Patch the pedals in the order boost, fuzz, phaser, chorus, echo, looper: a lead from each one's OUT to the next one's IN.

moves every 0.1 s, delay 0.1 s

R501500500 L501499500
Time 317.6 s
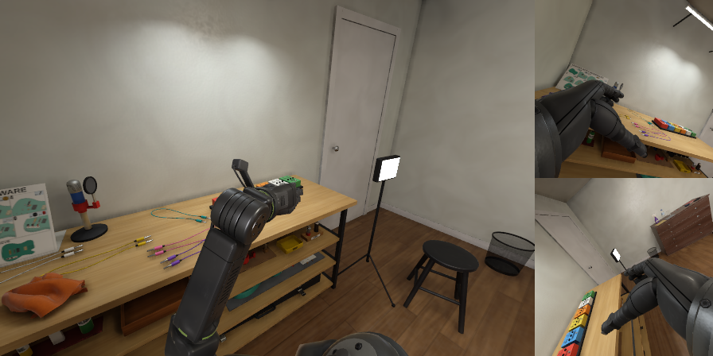C520 R502554368481527594598499520081t513490603i518589604m503590605r489590602l476588586e465611299 L387589271548522585576536447081t513510603i518411604m503411605r489410602l476412586e412616159 E443520

R501499500
R500497501502501500500
R498493502505503499500
R495488505509505498500
R491483507513507497500e513513505
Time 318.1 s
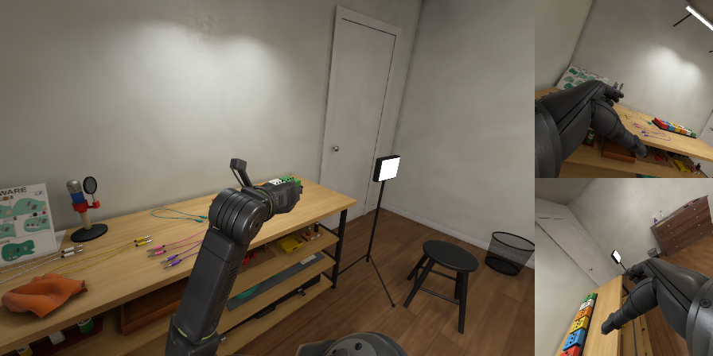C520 R501552369484523596598498517081t513490603i518589604m503590605r489590602l476588586e466612299 L386589271548522585576536447081t513510603i518411604m503411605r489410602l476412586e412616159 E443520

R485478508518508496500e518516507
R476474508523507494500e522519508
R464472507528505492500e526522508
R449472504533500489500
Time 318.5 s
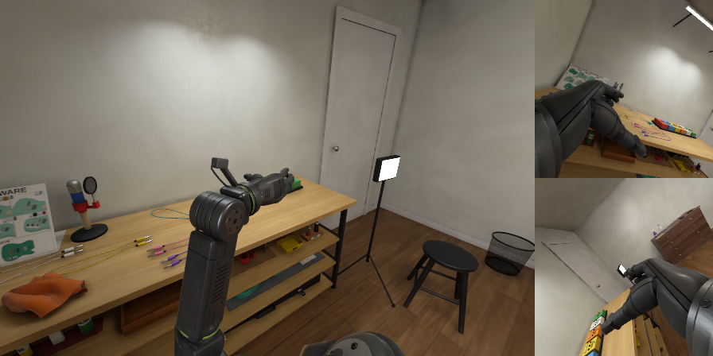C520 R496544371492505600599490508081t513490603i518589604m503590605r489590602l476588586e470615301 L386589271548522585576536447081t513510603i518411604m503411605r489410602l476412586e412616159 E443520

R432476501538494486500
R413487496540485482500
R394505491541475478500e546527507
R378530484537464474500e550526506
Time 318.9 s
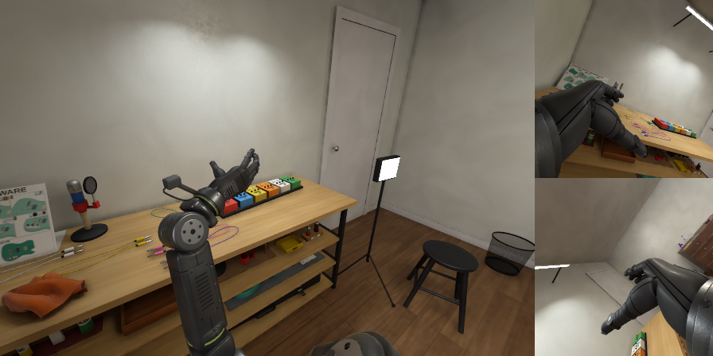C520 R473536371483466592595471507081t513490603i518589604m503590605r489590602l476588586e481623304 L386589271548522585576536447081t513510603i518411604m503411605r489410602l476412586e412616159 E443520

R368559475531453470500e552523506
R370584463524444467500e554519507
R382598450516437465500e551514510
R402595438508434464500e545507513
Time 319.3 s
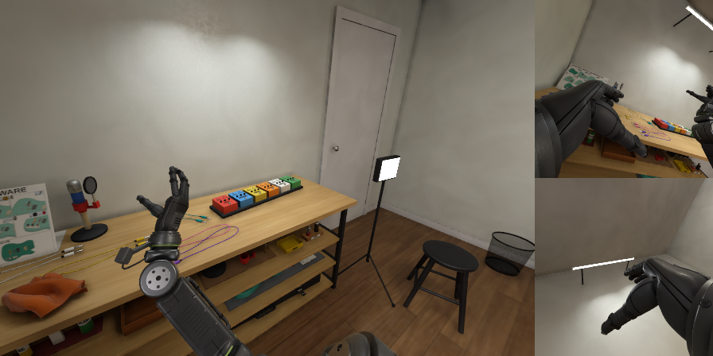C520 R428554362430453554569436534081t513490603i518589604m503590605r489590602l476588586e497631306 L387589271548522585576536447081t513510603i518411604m503411605r489410602l476412586e412616159 E443520

R423584430501435463500e536500517
R443572429494441461500e528495520
R459568436487450457500e523491523
R474569450481463454500e520489524
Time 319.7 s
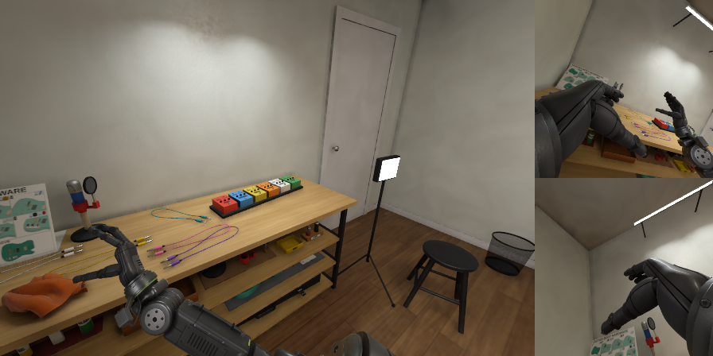C520 R401583337401489489502420560081t513490603i518589604m503590605r489590602l476588586e509632310 L386589271548522585576536447081t513510603i518411604m503411605r489410602l476412586e412616159 E443520

R487571467477477453500e519487525
R498571485475492454500e518486524
R508568502475505457500e516485522
R516561516477516462500e515485520
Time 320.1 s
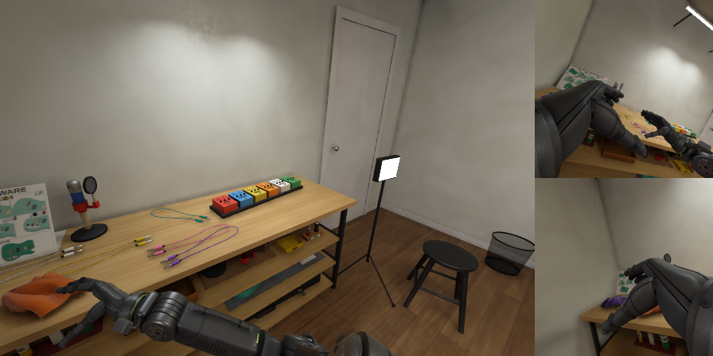C520 R396608325414531460450452572081t513490603i518589604m503590605r489590602l476588586e516629317 L386589271548522585576536447081t513510603i518411604m503411605r489410602l476412586e412616159 E443520

R523552525479523469500e514486518
R527542531482529476500e512488516
R529532534486531482500e510489514
R530522534490531488500e508490512
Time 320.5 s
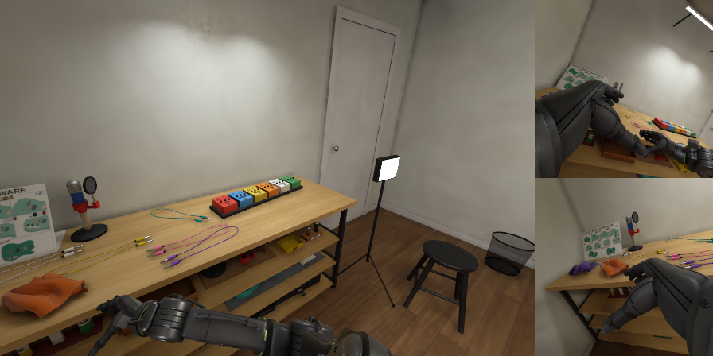C520 R404626334420552472461489591081t513490603i518589604m503590605r489590602l476588586e521625322 L386589271548522585576536447081t513510603i518411604m503411605r489410602l476412586e412616159 E443520

R528514531493529493500e507491509
R526508526495526497500e506493507
R521504521497522499500e504494506
R516502515498516500500e502496504
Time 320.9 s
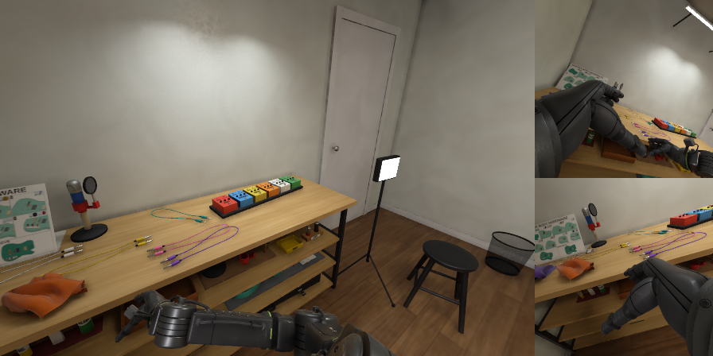C520 R413632345419558494492499600081t513490603i518589604m503590605r489590602l476588586e524622326 L386589271548522585576536447081t513510603i518411604m503411605r489410602l476412586e412616159 E443520

R510500509499510500500e500497503
R506500504499505500500
hold
R501499500
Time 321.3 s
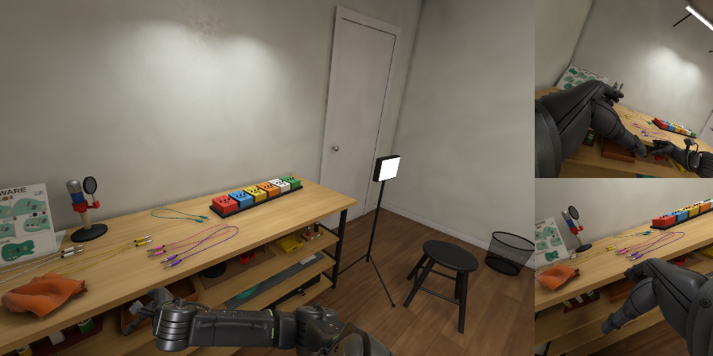C520 R416632348418558503504500600081t513490603i518589604m503590605r489590602l476588586e525621327 L386589271548522585576536447081t513510603i518411604m503411605r489410602l476412586e412616159 E443520

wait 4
R501499499
hold
hold
R501499499m500499500
Ri498500500m500487500r500493501l500499501
Ri497500500m500460488r500468497l501483506
Ri496500500m501453471r501447476l505456499
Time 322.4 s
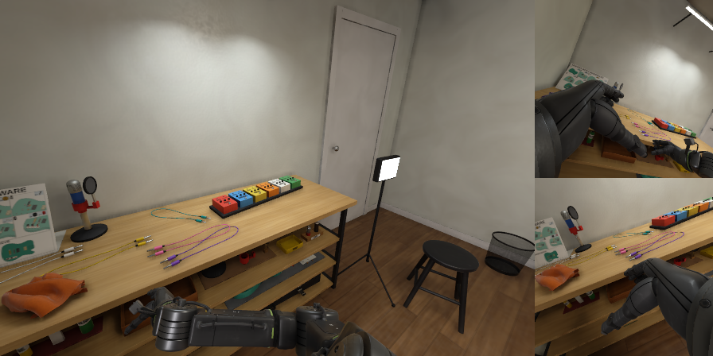C520 R416632348418558503504500600081t513490603i517589604m503583605r490586603l476587586e525621327 L386589271548522585576536447081t513510603i518411604m503411605r489410602l476412586e412616159 E443520

Ri497500500m502462460r502453458l506447476
Ri498500500m502483468r502474460l504463460
Rr500495476
Rr500499493l500500484
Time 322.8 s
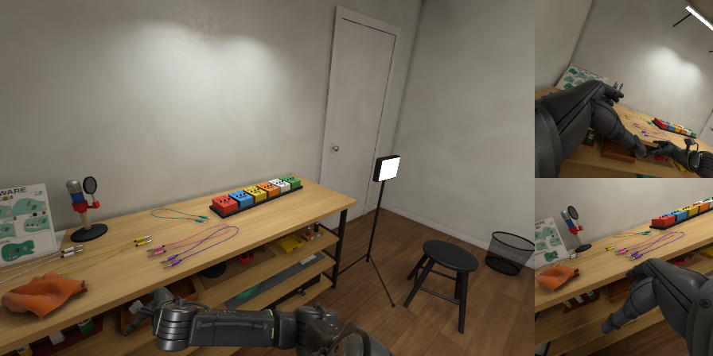C520 R416632348418558503504500600061t513490603i513589604m505538568r491534566l482533568e525621327 L386589271548522585576536447081t513510603i518411604m503411605r489410602l476412586e412616159 E443520

Rm500500498r500500495l500501495
Rm500500499r500501497 E508504
Rr500501497 E530517
Rr500500499 E564536
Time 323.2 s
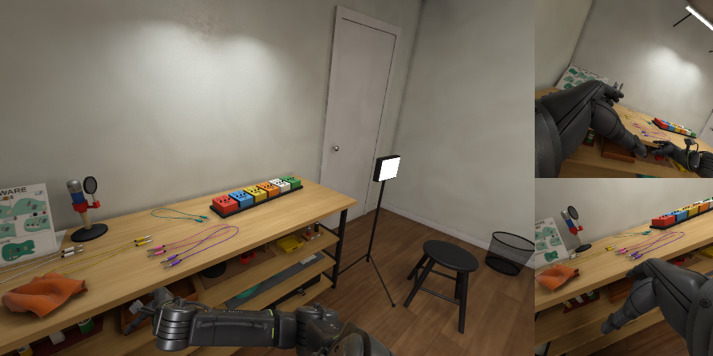C520 R418632349418558504505500600061t513489603i513589604m505537563r491534556l482533551e527620327 L387589273550522584576536446081t513510603i518411604m503411605r489410602l476412586e411615160 E443521

E598556
E624570
E635576
E631573
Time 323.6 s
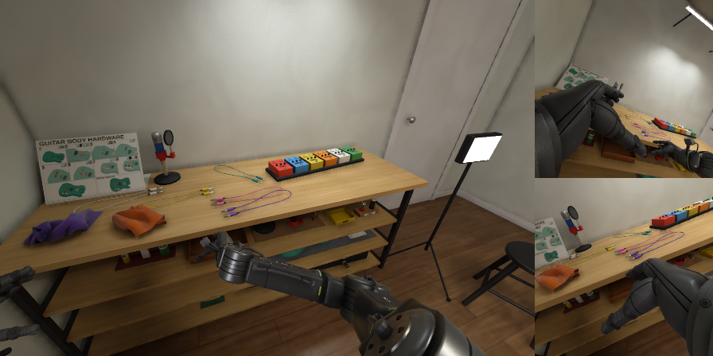C533 R472627371426558535543500590061t513489603i513589604m505537562r491534556l482533551e563615308 L414584312578522558549536421081t513510603i518411604m503411605r489410602l476412586e392610199 E466533

E610562
E576543
hold
hold
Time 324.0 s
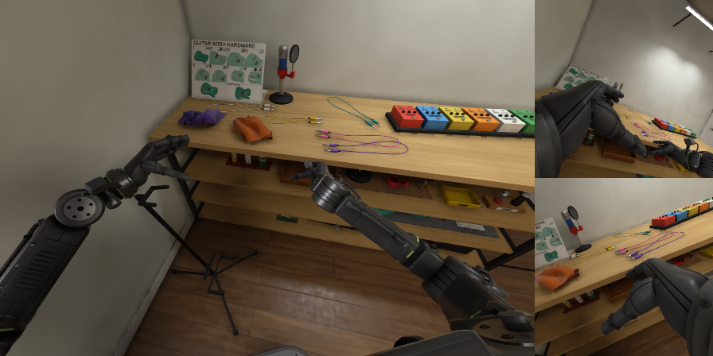C546 R533621370447558562576500565061t513489603i513589604m505537562r491534556l482533551e590610275 L456578340595522521512536408081t513510603i518411604m503411605r489410602l476412586e390605246 E490547

hold
hold
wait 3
R500497499 L500497499
R500491499e499492500 L500491499e501492500
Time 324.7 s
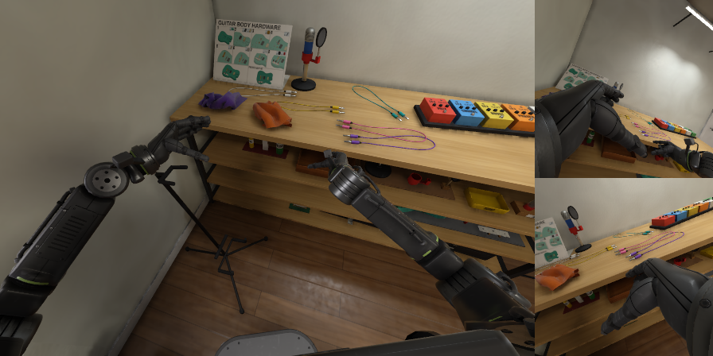C548 R541621368451558565580500560061t513489603i513589604m505537562r491534556l482533551e593609270 L463578343596522515506536407081t513510603i518411604m503411605r489410602l476412586e391604253 E494549

R500482499e499483500 L500482498e501483500
R500473499e499474501 L500473498e500475501
R500466499e500471502 L501467498e499471502
R500466499e500471502 L501466499e499470503
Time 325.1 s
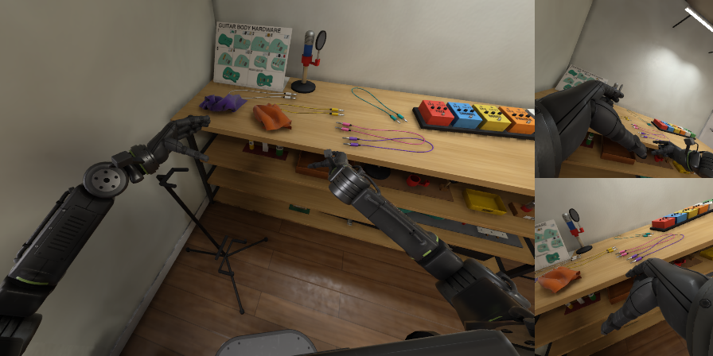C549 R541620368451558565580500560061t513489603i513589604m505537562r491534556l482533551e593609270 L463577343596522515506536407081t513510603i518411604m503411605r489410602l476412586e391604252 E494549

R500468499e500472501 L500468499e500471502
R500471499e500473501 L500471499e500472501
R500473499e500473500 L500473499e501474500
R500473499e500473500 L500473499e501474501
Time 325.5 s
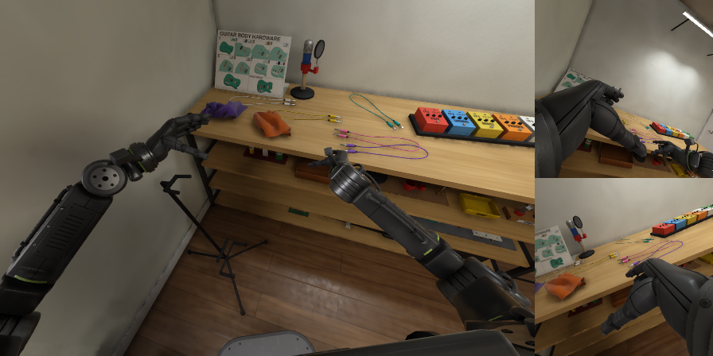C549 R541619368451558565580500560061t513489603i513589604m505537562r491534556l482533551e593609270 L463576343596522515506536407081t513510603i518411604m503411605r489410602l476412586e390603253 E494549

R500475499e499474499 L500476499e502475500
R501481499e499477499 L500482499e502479498
Re499486499
hold
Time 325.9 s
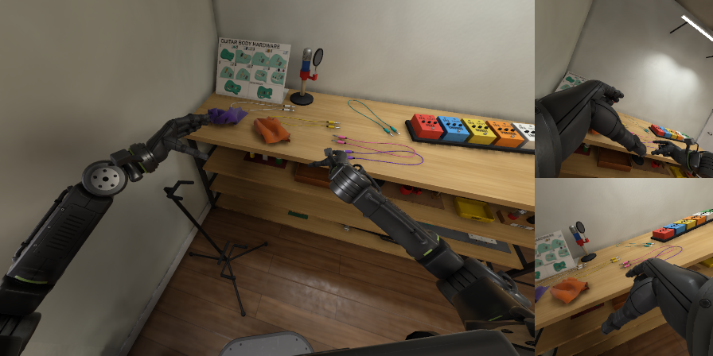C548 R541620368451558565580500560061t513489603i513589604m505537562r491534556l482533551e593608270 L463577343596522515506536407081t513510603i518411604m503411605r489410602l476412586e391603253 E494549

R500499499
hold
hold
hold
B501498500
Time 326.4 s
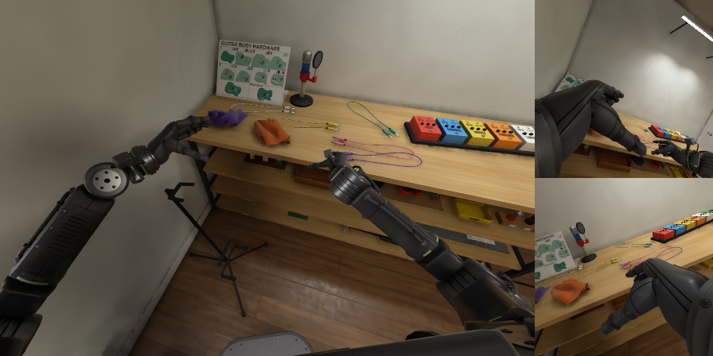C549 R541620368451558565580500560061t513489603i513589604m505537562r491534556l482533551e593609270 L463578343596522515506536407081t513510603i518411604m503411605r489410602l476412586e391604252 E494549

B504489500
L501499499 B508474500
B513459500
B517449501
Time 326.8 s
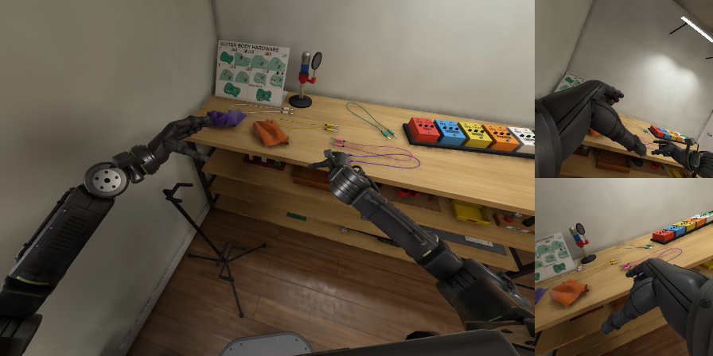C548 R542620369452558565580500560061t513489603i513589604m505537562r491534556l482533551e596609271 L463578344596521515507537407081t513510603i518411604m503411605r489410602l476412586e394604254 E494549

B519444501
B519445500
B517450500
B514460500
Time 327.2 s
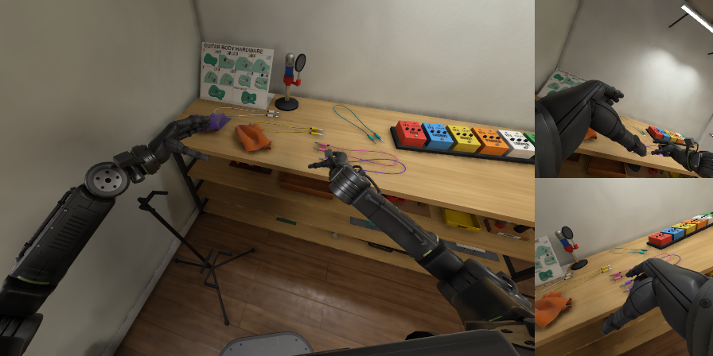C549 R541621368451558565580501560061t513489603i513589604m505537562r491534556l482533551e594609270 L462578343596522515506536407081t513510603i518411604m503411605r489410602l476412586e392604253 E494549

B509473501
B504488500
B504496498
B510497493
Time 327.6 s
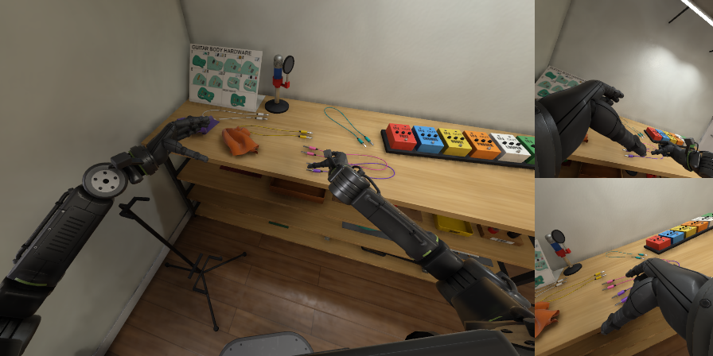C549 R540621368451558565580501560061t513489603i513589604m505537562r491534556l482533551e591609269 L462577343596522515506536407081t513510603i518411604m503411605r489410602l476412586e389604252 E494549

B518493488
B526488484
B534484480
B541481476
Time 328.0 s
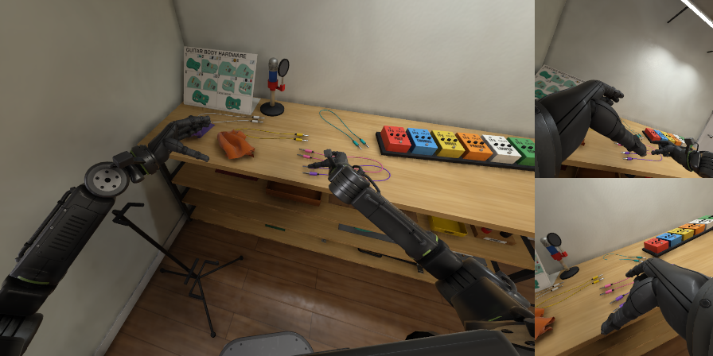C548 R542620369451558565580500560061t513489603i513589604m505537562r491534556l482533551e594609271 L463578344596522515507537407081t513510603i518411604m503411605r489410602l476412586e392604254 E494549

B546479471
B550477469
B554475466
R501500499 B557473465
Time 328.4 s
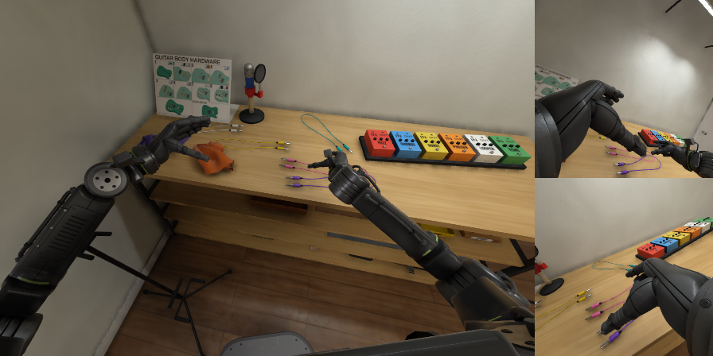C548 R541620368451558565580500560061t513489603i513589604m505537562r491534556l482533551e593609270 L463578343596522515506536407081t513510603i518411604m503411605r489410602l476412586e391604253 E494549

B559472463
B560471463
B560472462
B558472463
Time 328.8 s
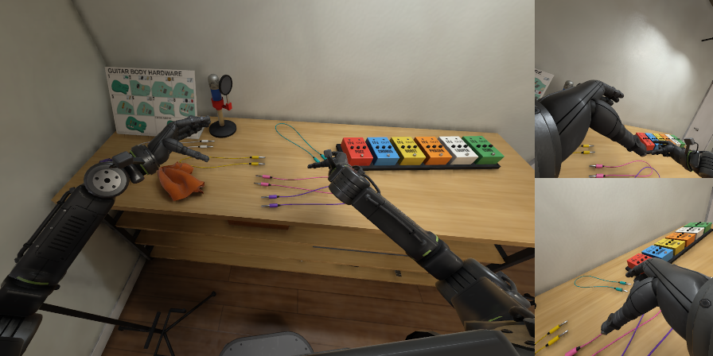C549 R541621368451558565580500560061t513489603i513589604m505537562r491534556l482533551e593609270 L463578343596522515506536407081t513510603i518411604m503411605r489410602l476412586e391604252 E494549

B556473465
B553475467
B549478469
B544480472
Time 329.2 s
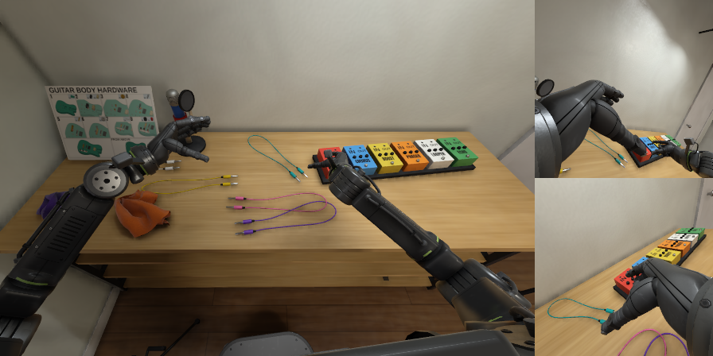C549 R541620368451558565580500560061t513489603i513589604m505537562r491534556l482533551e593609269 L463578343596522515506536407081t513510603i518411604m503411605r489410602l476412586e391604252 E494549

B539482476
B532485481
B525489485
B517493489
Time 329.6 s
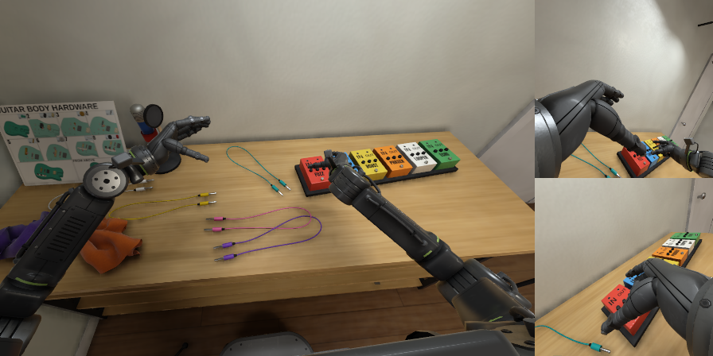C549 R541621368451558565580501560061t513489603i513589604m505537562r491534556l482533551e593609269 L463578342596522515506536407081t513510603i518411604m503411605r489410602l476412586e390604251 E494549

B509496494
hold
hold
hold
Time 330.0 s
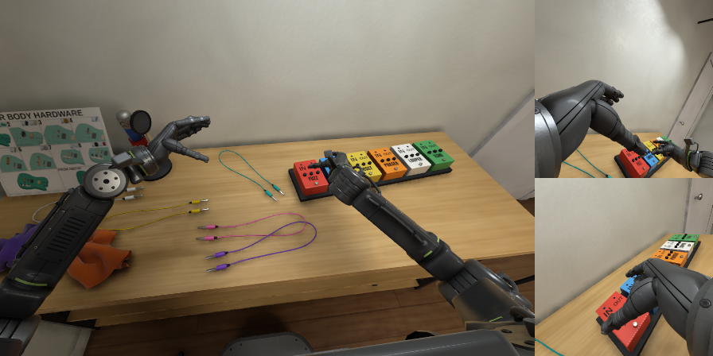C549 R541620368451558565580500560061t513489603i513589604m505537562r491534556l482533551e593609269 L463577342596522515506536407081t513510603i518411604m503411605r489410602l476412586e390604252 E494549

hold
hold
hold
hold
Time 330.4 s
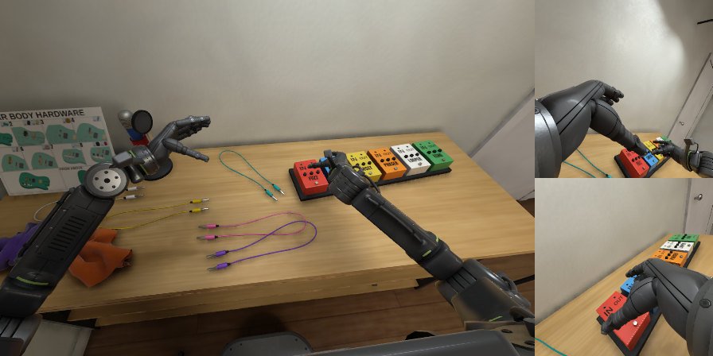C548 R541620368451558565580500560061t513489603i513589604m505537562r491534556l482533551e593609270 L463578343596522515506536407081t513510603i518411604m503411605r489410602l476412586e391604253 E494549

hold
hold
hold
hold
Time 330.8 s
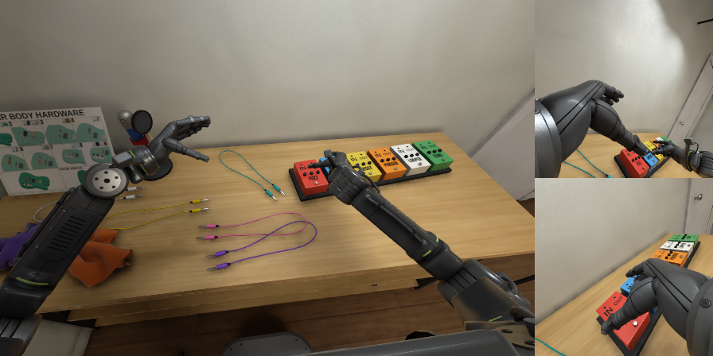C548 R541620368451558565580500560061t513489603i513589604m505537562r491534556l482533551e593609270 L463578343596522515506536407081t513510603i518411604m503411605r489410602l476412586e391604253 E494549

Rt500505501i500495501 L489500496502497504500
Rt500511501i500489501 L478502493503494509500
Rt500511501i500489501 L469503491505491514500
Rt500513500i500488500 L468503490506489516500
Rt500512500i500487500 L468502491507488518500
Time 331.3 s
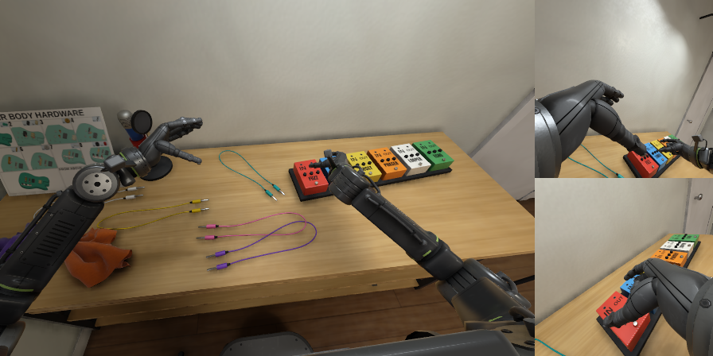C549 R541620368451558565580500560047t513498605i513579605m505537562r491534556l482533551e593609270 L457579342593529521508540409081t513510603i518411604m503411605r489410602l476412586e387601248 E494549

Rt500512500i500487500 L470502491507488518500
Rt500513500i500487500 L470502491507488518500
Rt500511500i500495500 L470502491507488518500
Ri500495500 L470503491507487518500
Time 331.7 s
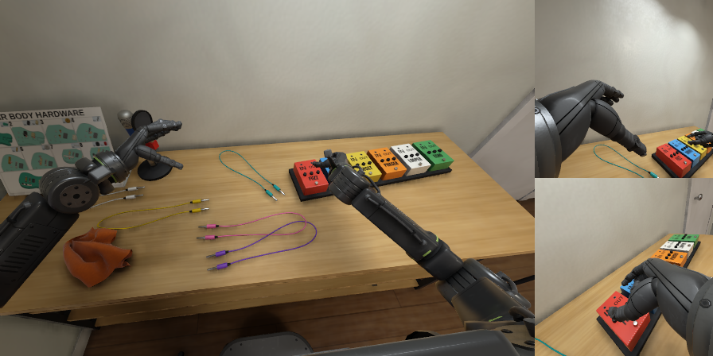C548 R541620368451558565580500560026t513512605i513564605m505537562r491534556l482533551e593609270 L446580340582545536512549414081t513510603i518411604m503411605r489410602l476412586e380595241 E494549

R498501498t500499500i500497500 L471503491507487519500
R487511497497500497500t500503499i500491499m500500498r500500498l501500498 L471503491506487519500
R473523495493499493500t500499500i499500500m499500500r501500500l501500500 L471503491506488519500
R459535493488499488500t500506499i500497499m500500499r500500499l501500499 L470504491507488518500
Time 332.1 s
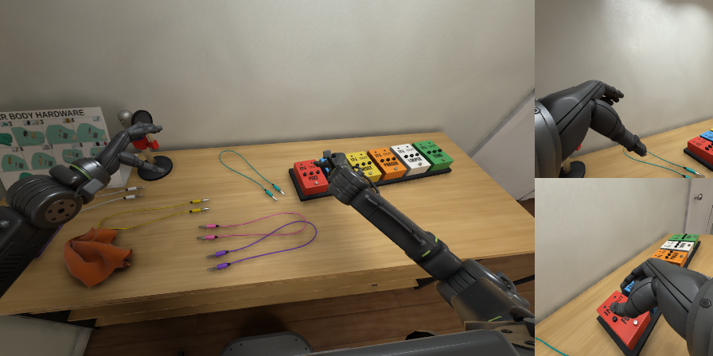C548 R540621368451558565580500560017t513518604i513558605m505537562r491534555l482533550e592610270 L435582338564557551513558420081t513510603i518411604m503411605r489410602l476412586e378594233 E494549

R451542492485499485500t500501500i500502500m500500501r500500501l500500501e456514521 L470504491507488518500
R449547491483499484500t500502500i500497500e452512522 L470504491507487518500
R452549492483498484500t500505499i500494499m500500499r500500499l500500499e452509520 L471504491507487518500
R464549493485498486500t501510498i501489498m500500497r500500497l500500498e459507515 L471504492507487518500
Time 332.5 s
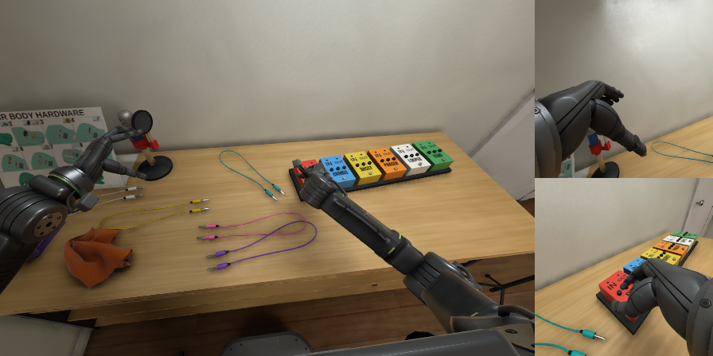C548 R526635366461574554579498561013t513521604i513557605m505537562r492534555l482533550e579614276 L425583336544564564510567426081t513510603i518411604m503411605r489410602l476412586e379595226 E494549

R477545495489499489500t500498501i500503501m500500501r500501500l500499500 L471505492506487519500
R489536497493499493500m500500502r500500501l500500501 L472505492506487519500
R495526498m500500502 L472504491506488518500
R499516499t500497500 L472504492506489516500
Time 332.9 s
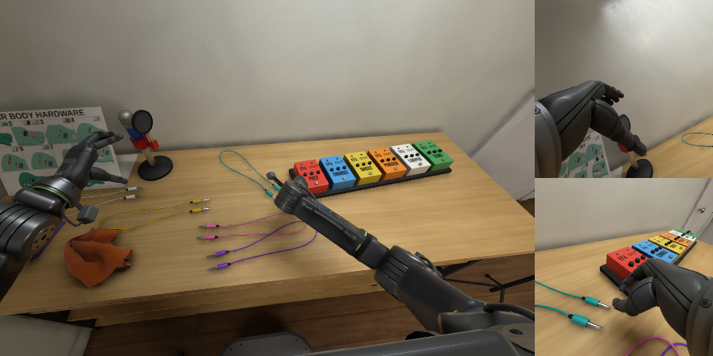C548 R517651364471586542578495562010t513523604i513555605m505536562r492534555l482533550e568617280 L414585334520565573506574433081t513510603i518411604m503411605r489410602l476412586e383599220 E494549

R501509499 L473504492505491513500
L481503495503494509500
L490502497
hold
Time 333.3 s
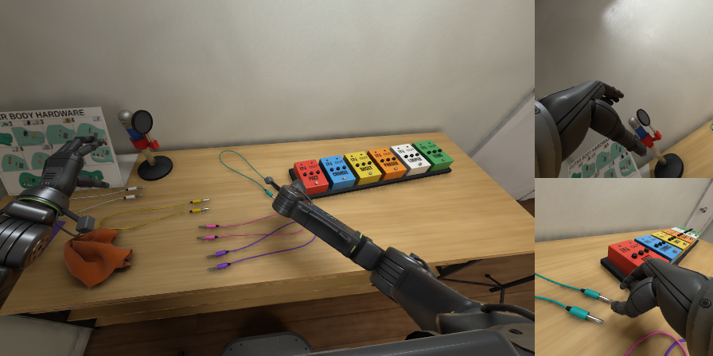C548 R516655364472587541578495563015t513520604i513558606m505537562r492534555l482533550e566617279 L404586332501562578501578438081t513510603i518411604m503411605r489410602l476412586e385602215 E494549

hold
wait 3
L502498498
R502500499 L503498498
hold
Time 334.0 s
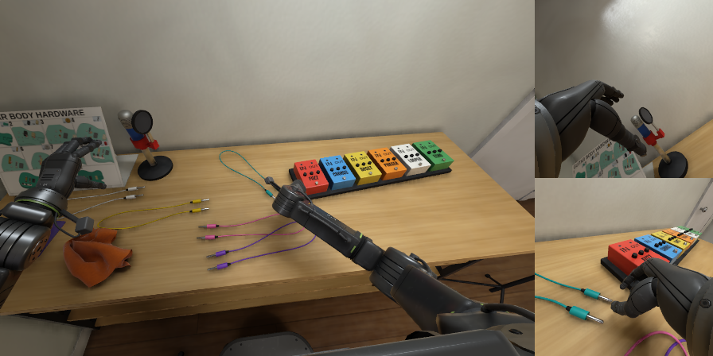C548 R516655364472587541578495563015t513520604i513558606m505537562r492534555l482533550e566617279 L403587332500562579500579438081t513510603i518411604m503411605r489410602l476412586e386602214 E494549

hold
R501499499
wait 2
R493502509500499500500
R485506518500498500500
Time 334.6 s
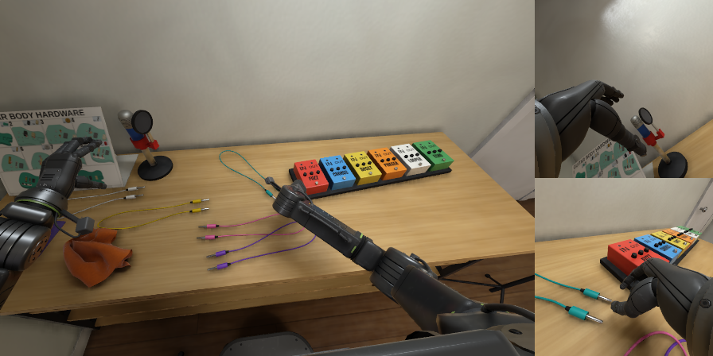C548 R517655364472587541578495563015t513520604i513558606m505537562r492534555l482533550e566617279 L404586332500562579500579438081t513510603i518411604m503411605r489410602l476412586e386602214 E494549

R478510526500497500500
R477513527500497500500
R481515522
R488516514500498501500
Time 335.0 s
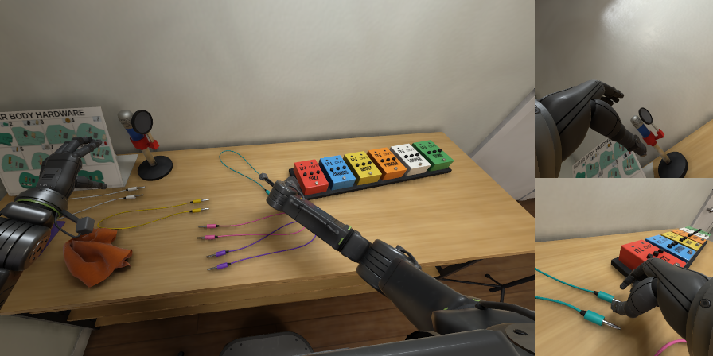C548 R511658371471587540576496565015t513520604i513558606m505537562r492534555l482533550e559616284 L404587332500562579500579438081t513510603i518411604m503411605r489410602l476412586e386602214 E494549

R494515507
R498512502
R500508500
R501505499 L501499499
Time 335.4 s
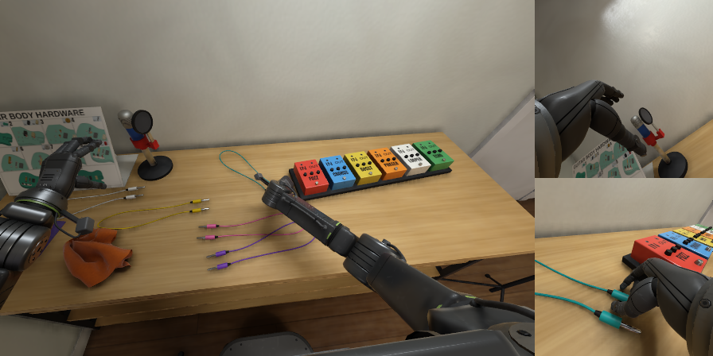C548 R507664375470587540575496566015t513520604i513558606m505537562r492534555l482533550e553615286 L404586331500562579500579438081t513510603i518411604m503411605r489410602l476412586e386602214 E494549

hold
R501502499
hold
Rt499499501
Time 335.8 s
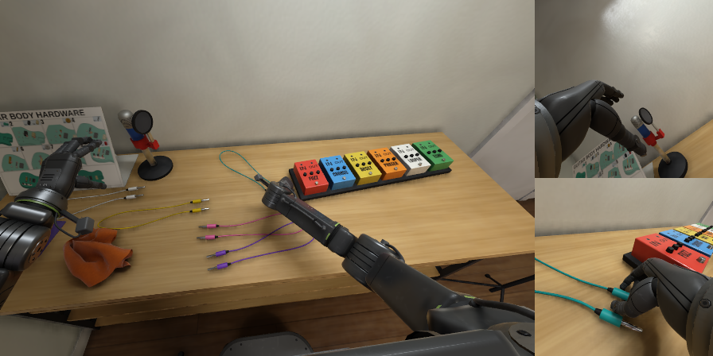C548 R507665375469587540575496566014t514521604i513558606m505537562r492534555l482533550e553615286 L404586332500562579500579438081t513510603i518411604m503411605r489410602l476412586e386602215 E494549

hold
Rt498499501
Rt499504500i500494500
R501501499t499505500e502498502
Rt499506500i500493500
R502500500t499506500i500493500
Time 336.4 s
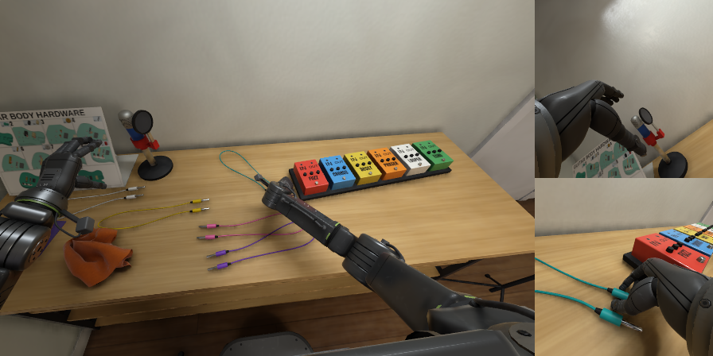C548 R507664375469586540575496566009t514523605i513553606m505537562r492534555l482533550e553615287 L404586332500562579500579438081t513510603i518411604m503411605r489410602l476412586e386602215 E494549

Rt499506499i501493499
Rt499507499i501493499
Rt499505499i501495499
Rt499509497i501492497m500500499r500500499l501500499
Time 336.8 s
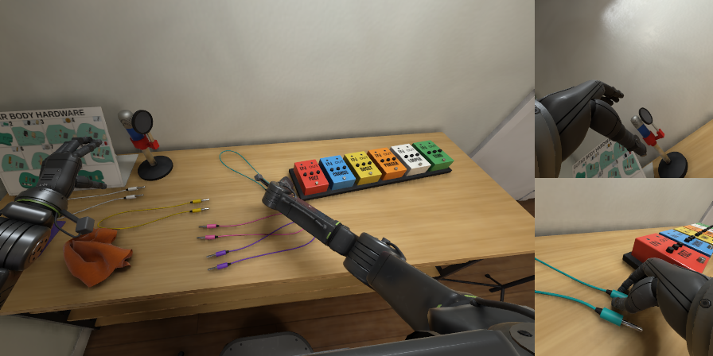C548 R507664375469587540575496566004t514526605i513549606m505537562r492534555l482533550e553614287 L404586332500562579500579438081t513510603i518411604m503411605r489410602l476412586e386602214 E494549

R502493498500499499500t500513495i502487495m500500497r500500497l501500498
R502481498500498499500t500515495i502487495
R505469492500493497500t500510497i502491497m500500497l500500498
R511464482500487495500t500506499i501494498m500500497r500500498l500500498
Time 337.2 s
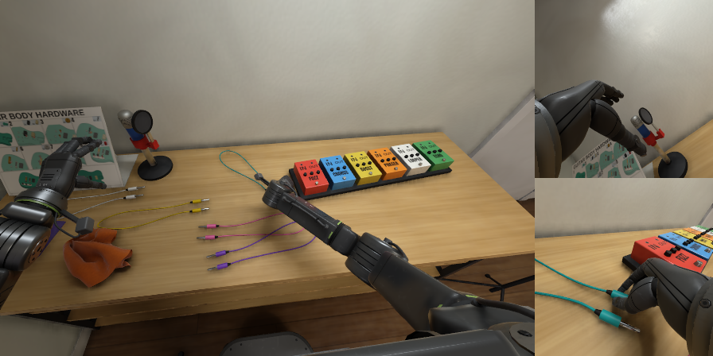C548 R508661374470587539574496567003t514527604i513548606m505537560r492534553l482533548e554614286 L404586332500562579500579438081t513510603i518411604m503411605r489410602l476412586e386602214 E494549

R517470471499481493500t500507499i501493498r500500498
R521481462498477492500t500509498i501491497m500500497r500500498l500500498e556496485
R524490458498476492500t501511497r500501498e558492483
R526497456498476492500t501512496i502489496m500500497r500501498l500501498
